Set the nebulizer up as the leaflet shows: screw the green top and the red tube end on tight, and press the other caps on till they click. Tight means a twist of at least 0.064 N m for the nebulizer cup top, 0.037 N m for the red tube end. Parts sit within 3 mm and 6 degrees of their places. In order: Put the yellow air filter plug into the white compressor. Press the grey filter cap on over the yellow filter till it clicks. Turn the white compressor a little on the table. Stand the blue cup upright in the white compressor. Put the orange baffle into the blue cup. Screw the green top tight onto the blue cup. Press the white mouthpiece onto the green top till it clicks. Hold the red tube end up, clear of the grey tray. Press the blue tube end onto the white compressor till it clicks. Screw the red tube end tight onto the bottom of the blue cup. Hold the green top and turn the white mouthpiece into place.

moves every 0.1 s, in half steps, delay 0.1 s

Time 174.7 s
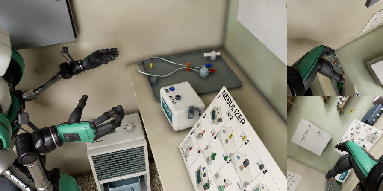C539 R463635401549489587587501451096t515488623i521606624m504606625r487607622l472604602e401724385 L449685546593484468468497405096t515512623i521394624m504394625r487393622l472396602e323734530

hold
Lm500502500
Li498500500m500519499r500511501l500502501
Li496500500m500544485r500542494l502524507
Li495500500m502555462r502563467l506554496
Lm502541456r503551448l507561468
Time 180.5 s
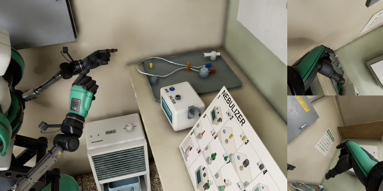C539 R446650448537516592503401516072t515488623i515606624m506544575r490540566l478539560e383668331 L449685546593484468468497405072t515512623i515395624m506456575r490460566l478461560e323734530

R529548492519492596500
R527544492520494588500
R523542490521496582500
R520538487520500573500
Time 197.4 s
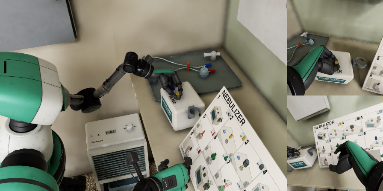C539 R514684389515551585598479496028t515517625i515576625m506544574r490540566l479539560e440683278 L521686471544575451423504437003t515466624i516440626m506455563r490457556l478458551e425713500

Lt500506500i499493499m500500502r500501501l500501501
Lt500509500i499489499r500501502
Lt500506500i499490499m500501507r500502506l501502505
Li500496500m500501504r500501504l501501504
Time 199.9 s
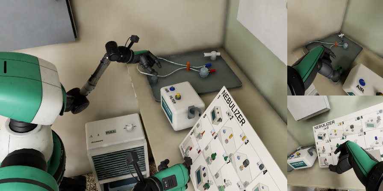C539 R514684389515551585598479496028t515517625i515576625m506544574r490540566l479539560e440683278 L502685514568570477473495404028t515483624i515423625m506456574r490460566l478461560e408717503

L449546573506464496500
L466554560506470496500
L487560544503478497500
L505558523503488499500
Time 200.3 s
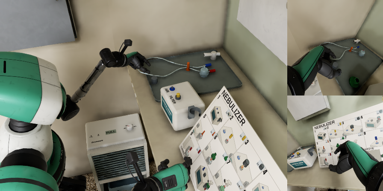C539 R514684389515551585598479496028t515517625i515576625m506544574r490540566l479539560e440683278 L493694530574567497497499400028t515483624i515423625m506456574r490460566l478461560e397723498

L514546507
L513528500
hold
hold
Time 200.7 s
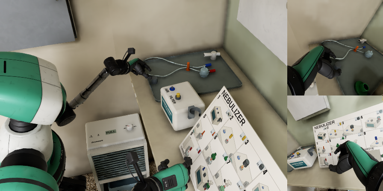C539 R514684389515551585598479496028t515517625i515576625m506544574r490540566l479539560e440683278 L495704533574567501502500400028t515483624i515423625m506456574r490460566l478461560e394726494

hold
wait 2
L506514506e495500502
L511528512e494502500
L512534513e496504494
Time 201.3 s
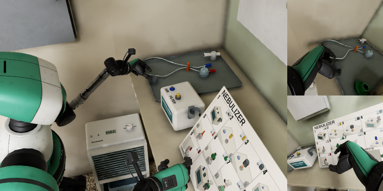C539 R514684389515551585598479496028t515517625i515576625m506544574r490540566l479539560e440683278 L495704533574567502502500400028t515483624i515423625m506456574r490460566l478461560e393726494

L512530508e497504490
L511528504e498504493
L510524501e498504493
L506516500500498500500e499504496
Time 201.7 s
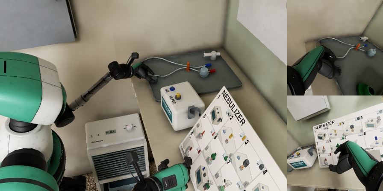C539 R514684389515551585598479496028t515517625i515576625m506544574r490540566l479539560e440683278 L498711535574567501502500400028t515483624i515423625m506456574r490460566l478461560e392726493

hold
hold
Lt500497500i500502500
Lt500495500i500505500
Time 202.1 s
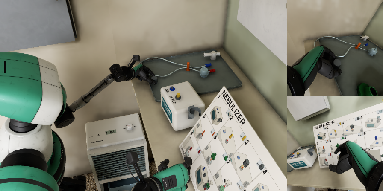C539 R514684389515551585598479496028t515517625i515576625m506544574r490540566l479539560e440683278 L499713535574567502503500400028t515483624i515423625m506456574r490460566l478461560e392727492

hold
Lt500496500i500504500
Lt500497500i500504500
Lt500497500i500504500
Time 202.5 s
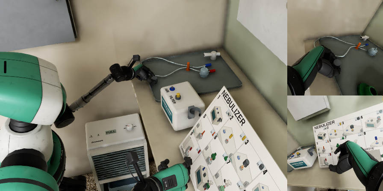C539 R514684389515551585598479496028t515517625i515576625m506544574r490540566l479539560e440683278 L499713535574567502503500400020t515478624i515429625m506456574r490460566l478461560e392727492

Lt500497500i500504500
Lt500497500i500504500
Lt500497500i500504500
Lt500496500i500505500
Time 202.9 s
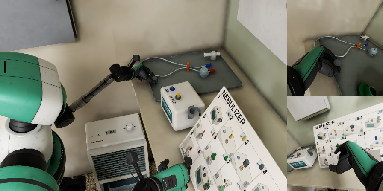C539 R514684389515551585598479496028t515517625i515576625m506544574r490540566l479539560e440683278 L499713535574567502503500400015t515475624i515433625m506456574r490460566l478461560e392727492

Lt500494499i501507498m500500499r500500499l500500499
Lt501485496i502515495m500500497r500500497l500500497
Lt502478493i503521492l501500497
Lm500500497r500500497
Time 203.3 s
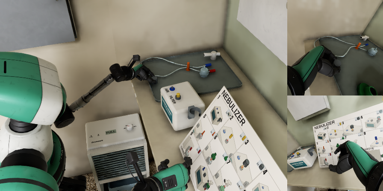C539 R514684389515551585598479496028t515517625i515576625m506544574r490540566l479539560e440683278 L499713535574567502503500400013t515474624i516435625m506456573r490460565l478461558e392727492

Lt501478493i503521493m500500497r500500497l501499498
Lm500500497l501499498
Lm500500497r500500497l500500498
L500496500m500500497r500500497l500500498
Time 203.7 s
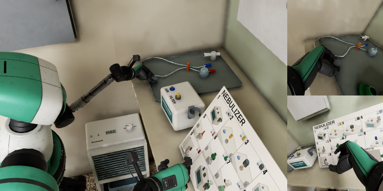C539 R514684389515551585598479496028t515517625i515576625m506544574r490540566l479539560e440683278 L499713535574567502503500400012t515473624i515435625m507456569r490460561l479460555e392727492

L500476500
L501454498500502500500m500500497r500499498l500499498
L504438489500506500500
L509430475500510500500m500500497r499499498l500499498
